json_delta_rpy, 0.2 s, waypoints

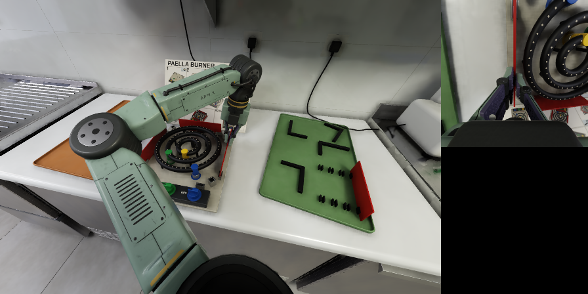R 701 77 94, 2 14 -99, 0 99 14, 3. Base. Head 11 43. Camera 237 16 488, 72 14 -68, 20 -98 0

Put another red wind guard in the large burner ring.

{"arm": {"position": {"x": -1.2, "y": -4.3, "z": -2.0}, "rotation": {"roll": -0.2, "pitch": 1.1, "yaw": -0.6}, "grip": 0.00}, "base": {"forward": -0.3, "left": -0.4, "turn_left": 0.0}, "head": {"pan": -0.2, "tilt": 0.0}}
